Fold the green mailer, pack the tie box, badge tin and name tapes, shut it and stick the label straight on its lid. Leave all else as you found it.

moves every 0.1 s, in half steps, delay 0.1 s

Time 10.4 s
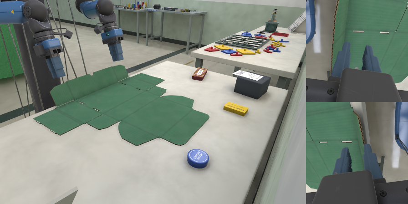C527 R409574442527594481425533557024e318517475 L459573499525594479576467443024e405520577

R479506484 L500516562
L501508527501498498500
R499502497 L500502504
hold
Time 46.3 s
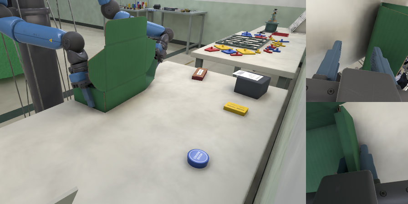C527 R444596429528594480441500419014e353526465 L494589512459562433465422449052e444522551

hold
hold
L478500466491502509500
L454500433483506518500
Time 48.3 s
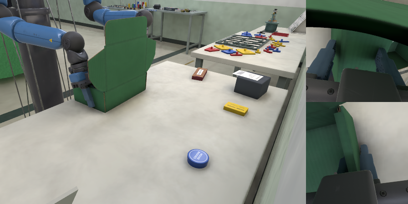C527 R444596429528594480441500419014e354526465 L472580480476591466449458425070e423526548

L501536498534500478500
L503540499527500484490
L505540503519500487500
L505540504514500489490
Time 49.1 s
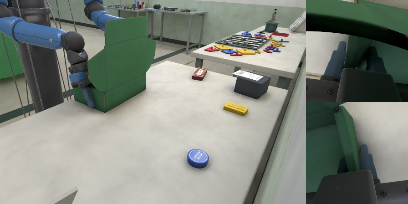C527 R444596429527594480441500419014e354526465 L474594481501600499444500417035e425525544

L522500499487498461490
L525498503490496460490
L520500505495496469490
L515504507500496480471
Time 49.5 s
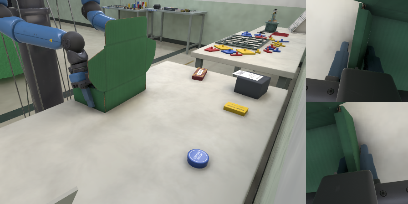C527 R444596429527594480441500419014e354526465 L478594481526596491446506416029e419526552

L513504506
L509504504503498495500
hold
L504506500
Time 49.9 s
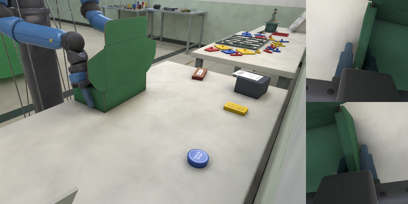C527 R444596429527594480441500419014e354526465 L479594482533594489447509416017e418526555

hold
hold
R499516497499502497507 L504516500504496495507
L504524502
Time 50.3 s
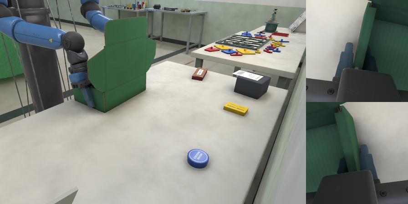C527 R444596429527594480441500419014e354526465 L479594482532594488446508416016e418526555

L504532502
R499516497499502497516 L504536502
L504528502505496498507
L504524502
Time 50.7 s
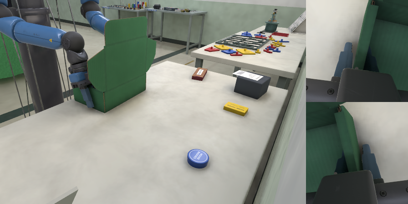C527 R444596429527594480441500419028e354526465 L479596482534594489446509416018e418526554

R499514497 L504522500503496497500
L504522500503496497510
L504524500
L504524500
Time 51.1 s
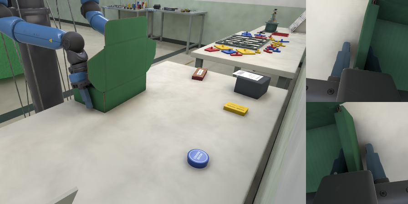C527 R444596429527594480441500419030e354526465 L479597482533594490447510416028e418526554

L504526500
L504528500
hold
L506530501
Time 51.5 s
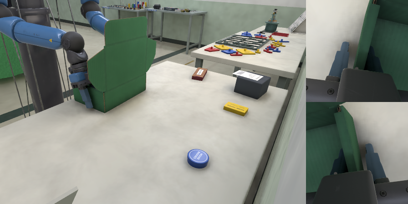C527 R444596429527594480441500419030e354526465 L479597482533594490447510416028e418526554

hold
hold
R492478507501496503500 L497496501494500504500
R484436515504492506540 L490460502491504511500
R479392512507494508540 L484412506494504513500
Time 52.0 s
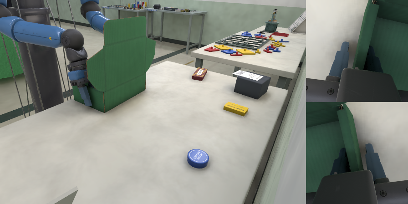C527 R443592430525595482442499418030e353526465 L478595482529595488446506416028e418526555

R466372502509502509540 L479382517498504514540
R452390456509514504540 L499388539500508513540
R444420406508522497540 L523412559504512511540
R443446375505526494530 L541450563506514505540
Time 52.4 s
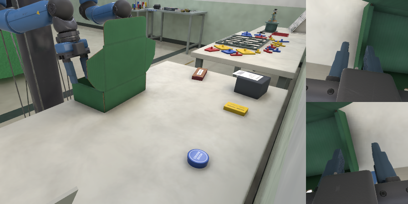C527 R434568424521597486438502421056e351526466 L477572489519597485441499419029e415525557

R442460363503528493500 L547480557508514502540
R438466361502528490500 L530496536506508501526
R438468366501526489500 L511500514
R444474388500522491500
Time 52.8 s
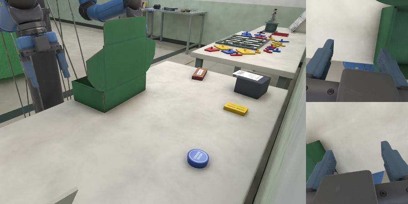C527 R422560395525596485424509436079e357526464 L485567498516598488435501424077e415525556

R454480413499516493500
R474488451500508496500
R492496483
hold
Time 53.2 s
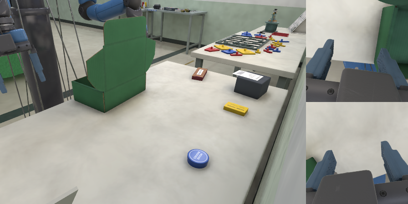C527 R414556379527595483419513444079e360525456 L484567498516598488435501424077e415525555

hold
hold
hold
R498498499 L497500501
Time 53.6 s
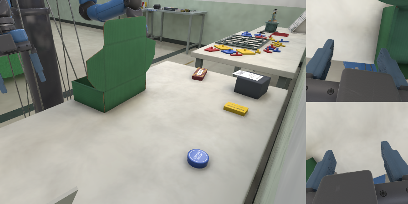C527 R414556379527595482418513444079e361525456 L485567499516598488435501424077e415525555

R497498501
L499500502
hold
hold
hold
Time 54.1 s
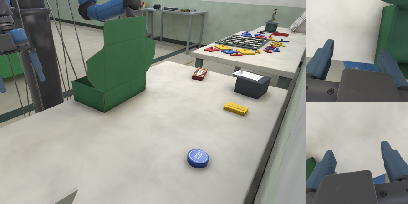C527 R414556380527595482419513444079e360525456 L484567499516598488435501424077e414525556

B501499503
B503495513
B506490528
B509485542
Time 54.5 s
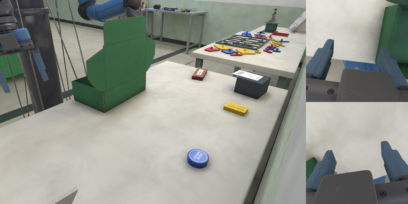C527 R418555380528594483420513441079e361525455 L485567501516598488437501422077e414525555

B512481553
B515478562
B517476568
B517475571
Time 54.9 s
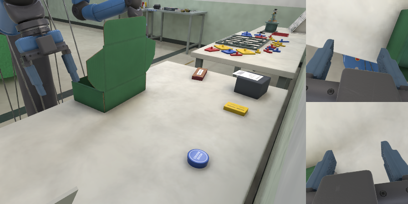C527 R441556379530594488431513428079e371525445 L486567510518598491452501412077e407525552

B516475570
B516477567
B514479560
B512482551
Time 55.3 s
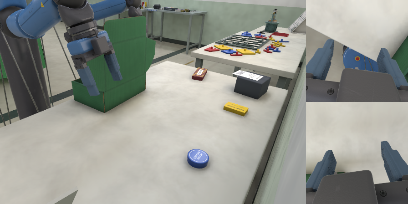C527 R469556383532595495448513415079e388525433 L486567521520598495471501404077e399525546

B509486540
B506491527
R499498502 B502496512
hold
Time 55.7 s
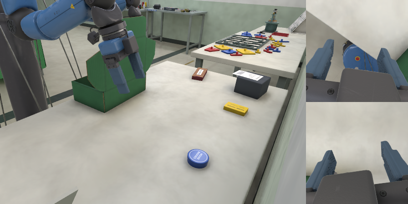C527 R484556388532595498458513410079e398525428 L485568527520598498482501402077e396525541

hold
R529514480497492492500 B500500501
R566536458492484483500
R596554439489480477500
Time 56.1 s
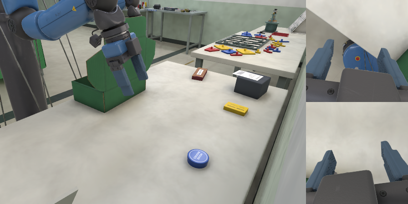C527 R488558386537593498462513408079e400525427 L484567527520598497482501402077e395525541

R614564425487476472500
R614566425483476470500
R607564430479480473500
R590558444480486477500
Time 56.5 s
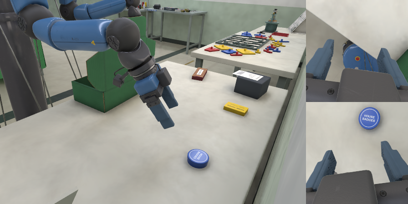C527 R512573371555584497481509402079e412522418 L484567527520598498482501402077e395525541

R570552457482490481500
R542534475488494488500
R513512491
hold
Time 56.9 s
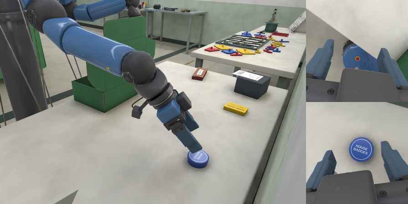C527 R525582363564577492488500401079e423516410 L484567527520598498482501402077e395525541

hold
R500498500
hold
R505512498500500500492
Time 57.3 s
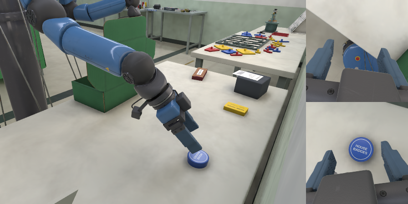C527 R525582363564576492488500401079e423516410 L484567527520598498482501402077e395525541

R513538495
R519556493
R516556494502500501492
R510546498
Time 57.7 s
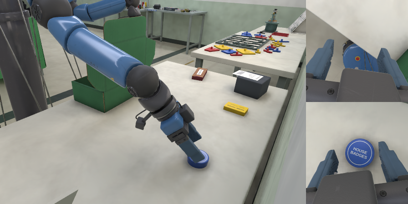C527 R528591362564576492488500401066e429513407 L484567527520598498482501402077e395525541

R504530500500500500492
R500514500
R498504499500500500492
hold
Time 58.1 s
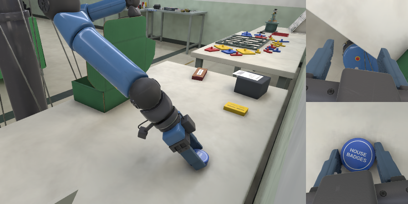C527 R529597361564576493488500401056e436507402 L484567527520598498482501402077e395525541

R500500500
hold
R500500500499500502492
hold
hold
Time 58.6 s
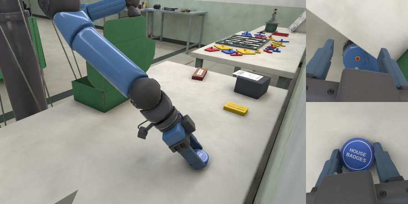C527 R529597361564577493488500401055e436507402 L484567527520598498482501402077e395525541

R499480502501500498500 L499506530503510503500
R497456503501498498500 L498514563504520506500
R486438507 L497518582505524509500
R474430512502496501500 L498518591505526509500
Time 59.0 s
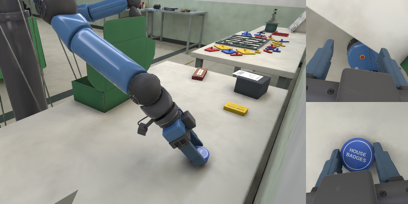C527 R529592362564576493489500401055e432511405 L484569534517598498475502403077e395525540

R460432534504488502500 L498520600505530509500
R444440569509472500500 L496522608506534511500
R433450597512460499500 L495524617504536511500
R433460608510456498500 L494522618502538510500
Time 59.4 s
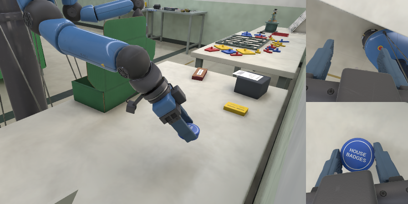C527 R520578370564577502499503400055e418519414 L483574556509600497453502412077e401526540

R434468615509456495500 L492520609503536508500
R435472618507456494500 L494516590502530505500
R440476607505460494500 L497510560502520505500
R451484587503466493500 L497504525
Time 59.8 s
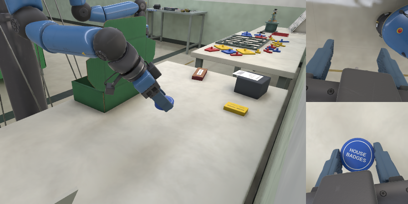C527 R505570394561575527531508405055e403524424 L482579579502600496431499427077e410525544

R469492558503478495500 L498500504
R486496525501490498500 L501498498
hold
hold
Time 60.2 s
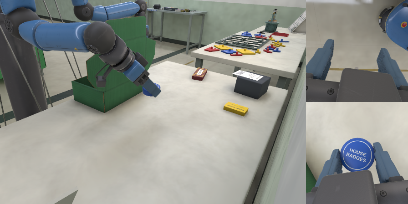C527 R497567407558573537547508412055e396525429 L481579582501600497429498430077e411525545

hold
hold
B500500499
B501502494
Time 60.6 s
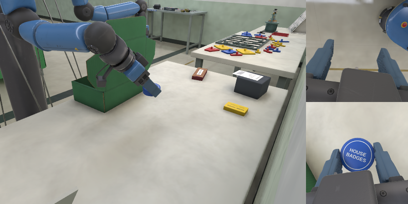C527 R497567407557573538547508412055e396525429 L481579582501600497429498430077e411525545

B502505484
B503509473
B505512462
B506516452
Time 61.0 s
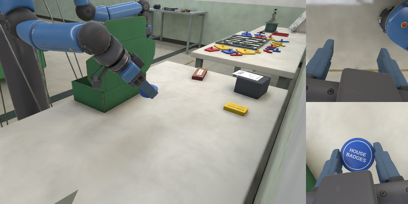C527 R494567403559573535543508410055e395525430 L486579579501600497426498433077e415525545

B507518444
B508520437
R500500500 B509522432
B509524427
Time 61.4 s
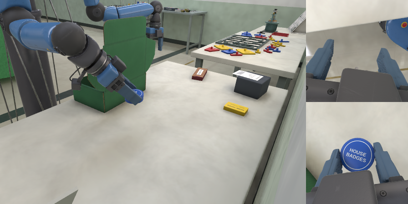C527 R482567392564573524527508404055e389525435 L504579566500600497416498446077e428525545

B510524425
B510524423
B510524425
B510523427
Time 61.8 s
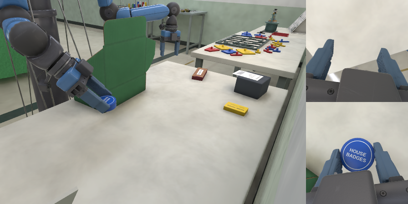C527 R463567380568573509504508400055e382525443 L525579545499600497405498467077e446525541

B509522431
B508520437
B507517445
B506514454
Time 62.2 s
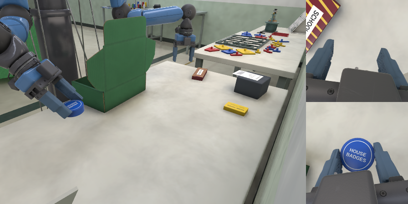C527 R444567373569573494483508402055e378525452 L539579520499600497401498488077e461525534

B504512463
B503509473
B502505484
hold
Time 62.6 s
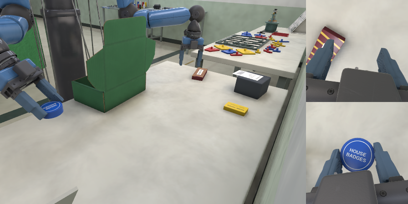C527 R432567371567573486471508405055e376525457 L545579506498600497400498500077e469525529

hold
R516500542495480502500 L519500522501512498500 B500500500
R532502583489460504500 L542502548501524498500
R540502600488452503500 L562506570503534499500
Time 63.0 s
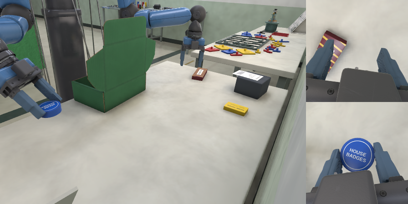C527 R433567374567573488476506403055e376526459 L546579506499600498400499505077e470525529

R539500593488454501500 L572512582503542499500
R522500557494472499500 L563516573503538497500
R505500518 L546516554502528496500
L522510528501516498500
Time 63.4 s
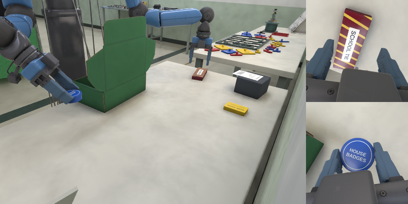C527 R440568393568574503506498400055e374526466 L561582522499600499405499532077e481523530

hold
hold
R500498500
hold
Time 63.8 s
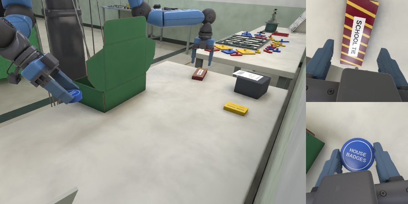C527 R440568392568573503506499400055e374526466 L563583526500600500408500539077e484522530

hold
hold
R502498501
hold
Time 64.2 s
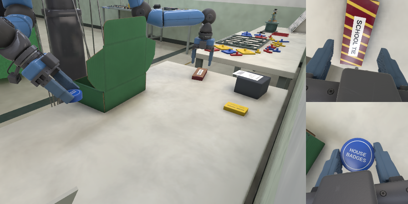C527 R440568393568573503506498400055e374526466 L564583526500600500408500539077e484522530

hold
hold
L504528502500500500492
L507556503
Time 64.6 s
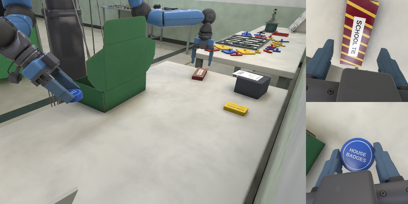C527 R440568393568573503506498400055e374526466 L564584526500600500408500539077e484522530

L505558503
R500500500 L502548501
L498534499
L498520499501500498492
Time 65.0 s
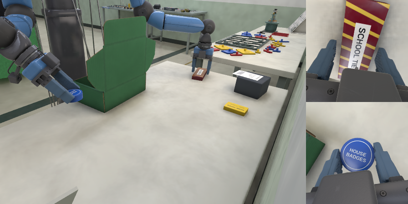C527 R440568393568573503506498400055e374526466 L564596526500600500408500539069e486522530

hold
L500502500500500500492
hold
L500500500500500500492
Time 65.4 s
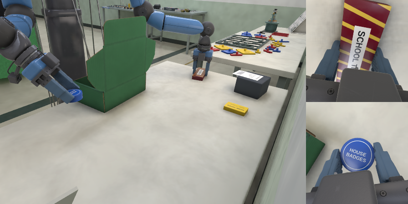C527 R440568393568573503506498400055e374526466 L564598526500600500408500539055e486522530

L500494500
L502462501
L496426498502500501500
L463406490513502500500
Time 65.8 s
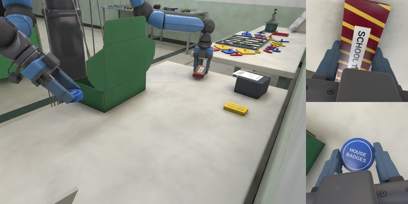C527 R440568393568573503506498400055e374526466 L565592526500600500408500539053e486522530

L426404479525504498500
L393422470534504498500
L373442466538506498500
L364454470536508493500
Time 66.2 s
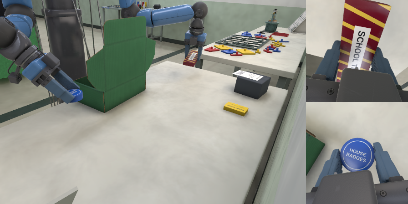C527 R440568393568573503506498400055e374526466 L547573521503598521409494541053e471525529

L363460477531508490500
L362464485517510488500
L361466491501514487500
L363472483488514492500
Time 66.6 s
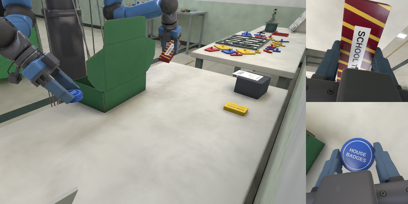C527 R440568392568573503506499400055e374526466 L517564516514592537412494547053e449525539

L365480469478514499500
L375492442475512506500
L386504417474510512500
L393512398476508518500
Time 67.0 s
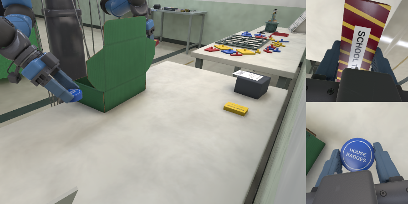C527 R440568393568573503506498400055e374526466 L488561506518596521417503555053e442518563

L394516385478504519500
L396522382481502518500
L399528385485500517500
L414536405489498515500
